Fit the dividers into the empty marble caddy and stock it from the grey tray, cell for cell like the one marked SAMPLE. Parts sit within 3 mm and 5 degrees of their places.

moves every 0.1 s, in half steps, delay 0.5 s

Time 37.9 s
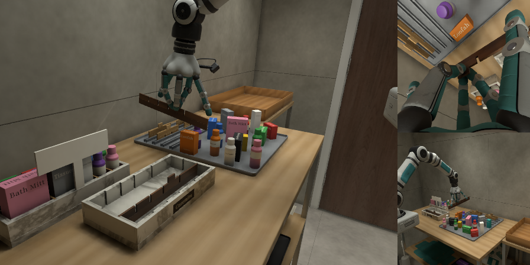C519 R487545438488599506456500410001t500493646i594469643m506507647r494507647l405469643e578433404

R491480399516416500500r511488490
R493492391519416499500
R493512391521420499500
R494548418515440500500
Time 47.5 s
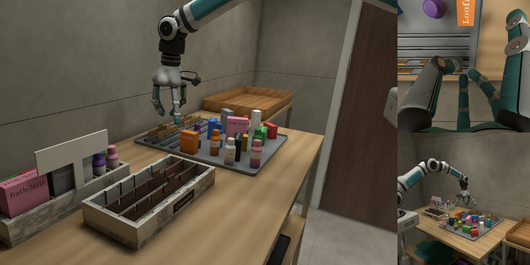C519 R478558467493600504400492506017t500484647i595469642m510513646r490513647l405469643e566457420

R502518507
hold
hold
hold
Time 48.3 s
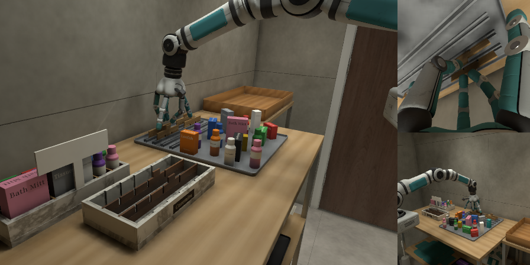C519 R477568482491599505414490550017t500484647i595469642m510513646r490513647l405469643e565472428

R502528500
R502514499
R502504499
hold
hold
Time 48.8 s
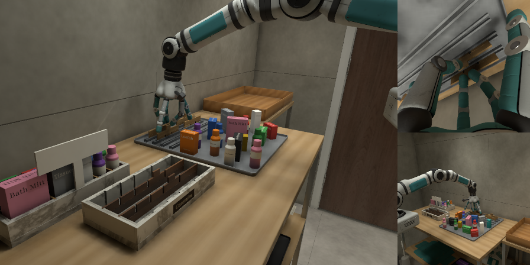C519 R477573482491600505414490549017t500484647i595469642m510513646r490513647l405469643e564475428

Rt500502500i518494487m499499500r502498500l482494486
Rt500505500m497497500r503496500
Rr504496500
Rt500505500m497496500r504495499
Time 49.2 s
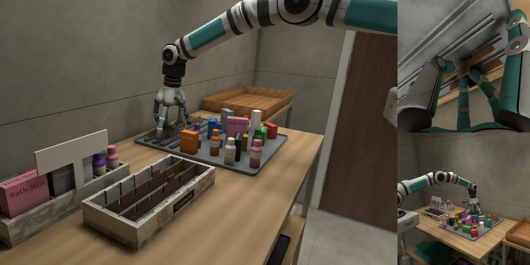C519 R477576482491599505414490549017t500484647i595469642m510513646r490513647l405469643e564476429

Rt500505500m497496500r504495499
Rt500505500m497496500r504495501
R502496500t500500499m496495500r503497501
R502484500t500499499m495494501r501499498
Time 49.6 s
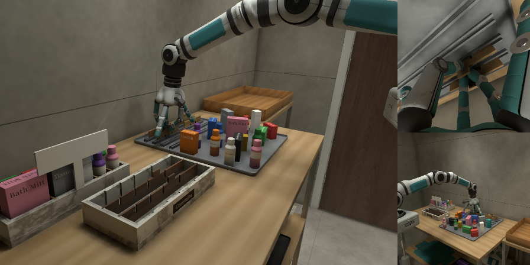C519 R477576482491599505414490549010t500488647i611464631m508511647r492510647l389464631e564477429

R502470499t500506497m496495497r505494496
R502454499t500513494i496501503m493492492r509490493l503501502
R502446500t500518490i494502505m490489488r512486490l506502505
R502464500t500518489i494502505m489488488r512485488l506502505
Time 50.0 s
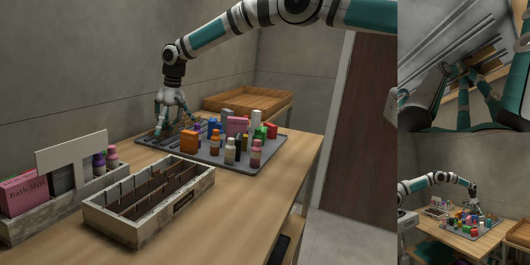C519 R477576482491599505414490549004t500490648i613464629m507509648r494508650l387463629e564476429

R502486499t500516490i494502505r512484488l506502505
Ri494502505l506502505
Ri494502504l506502505
R502494499i494502504m490488490l506502504
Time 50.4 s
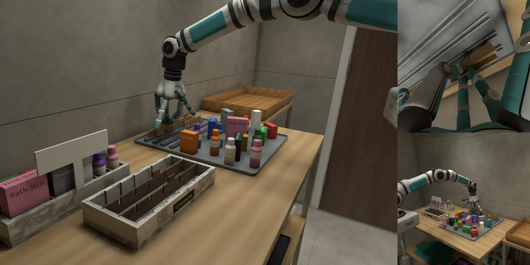C519 R477567482491599505414490549001t500492647i609465632m507507648r495507649l390464632e565471428

R503472495i493502504l506502504
R506446485500502502500i493502504l505502503
R509430457493518502500i493502504l506502503
R513430425487538503500i493502504r512484487l505502503
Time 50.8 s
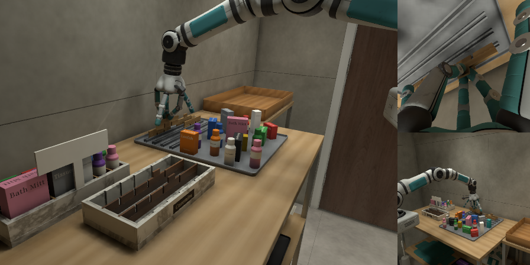C519 R477566482491599505414490549001t500493646i602467638m506507647r495507648l397466637e565471428

R516450397481552501500l505502503
R520474379478560498500l505502502
R522494372476566498500l503501501
R522504372474570496500
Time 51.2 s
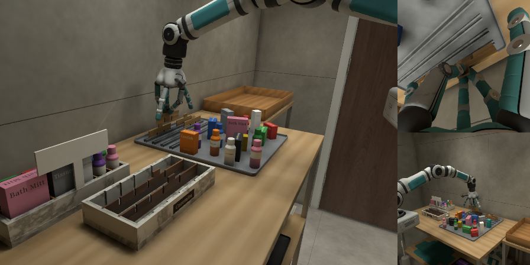C519 R478557478490599504417490555001t500493646i594469642m506507647r495507648l404469642e567462425

R522508372471570493500
R522508372471570491500
R522508374472568489500m490489491r512483487l501500500
R522508374472566489500
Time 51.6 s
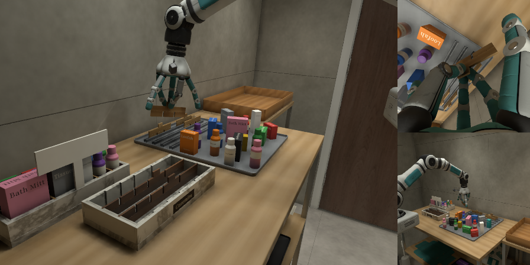C519 R481550453489599493448500586001t500493646i590471645m506507647r495507648l410471645e572445415

R520510379474560487500
R520514388479552486500
R516530411483540487500
R512540437485528492500
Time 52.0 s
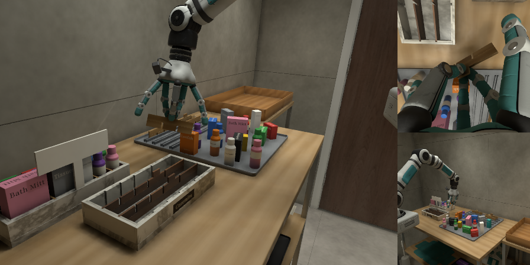C519 R486552424488597479499521598001t500493646i590471645m506507647r495507648l410471645e575437406

R508542467493516496500
R504534491
R502520499
hold
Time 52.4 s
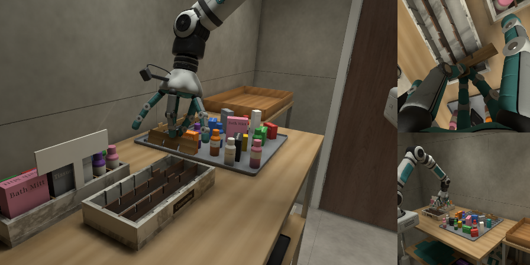C519 R490556399487594469539533586001t500493646i590471645m506507647r495507648l411471645e576434399

Rt501516490m491490492r513483486
R504498501
hold
R505504503
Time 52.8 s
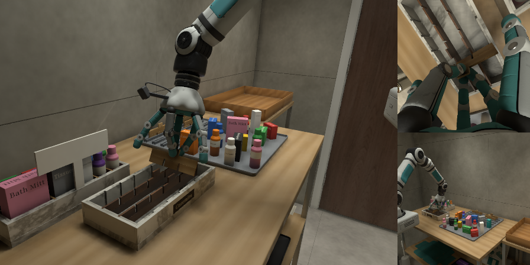C519 R490564395487594467546535582001t500493646i589471645m506507647r495507648l411471645e573437398

R507510506501500502500
R505510505501498502500
R503504503
R503502503500498500500
R505500503499498498500
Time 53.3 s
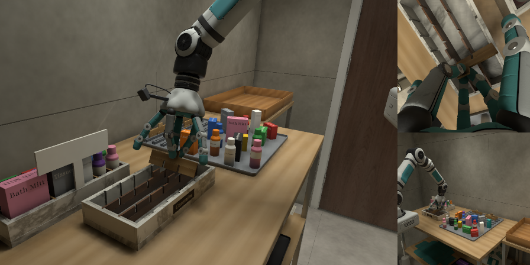C519 R490564395487594467546535582001t500493646i589471645m507507647r495507648l411471645e573437398

R505500503
R505500503499500498500t501515490m491491492r513482485
R505500503499502498500
R503500503500504498500
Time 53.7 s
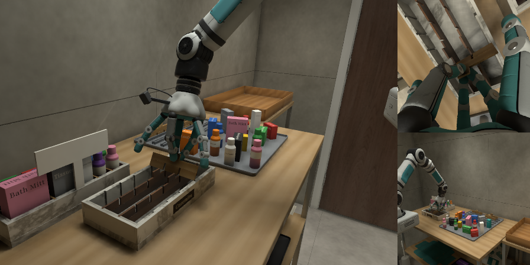C519 R491566396486594468544535583001t500493646i589471645m507507647r495507648l411471645e572438398

R500498498510502492500
R496496491522500487500
R493494488529500485500t501515491
R495496488529500483500
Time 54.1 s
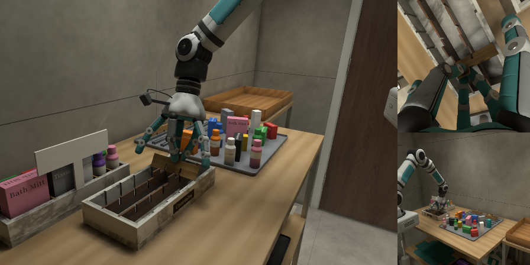C519 R492567396488594467545535582001t500493646i589471645m507508647r495507648l411471645e572438399

R493498486529500483500t501515491r513481485
R491500485529500483500t501515491m490491493
R493502488526500486500t501515491
R496502491519500490500t501515491
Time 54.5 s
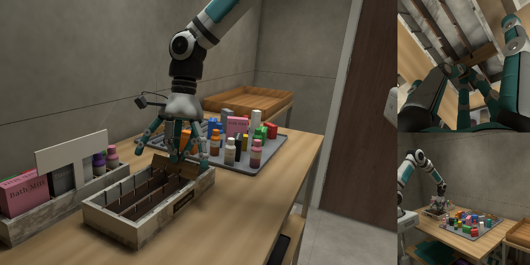C519 R491566395496598480548520585001t500493646i589471645m507508647r495507648l411471645e570439394

R501500496510500494500t501515491m489487490
Rt501515490
R502498500t501515490
Rt501515490
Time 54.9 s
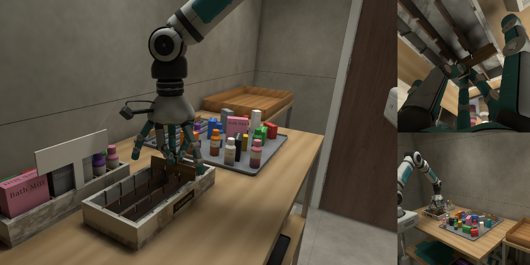C519 R489567393508600501549495587001t500493646i589471645m507508648r495507648l411471645e566443387

Rt501518488m488486488r515478482l499500500
R502500500502500500500t502523484m485482484r518475477
R502504499t502523483m485481483r518474476
R502506499504500501500t502523483
R502506500t502523483l501500500
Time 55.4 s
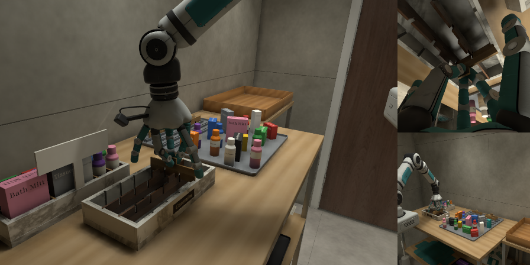C519 R489567392511599505549490587001t500493646i589471645m507507647r495507648l411471645e565445386

R504504501503500505500t502523483
R504502501504500507500t502523483m485482483
R502500500499500498500t502523483
R501500502493500488500t502523483
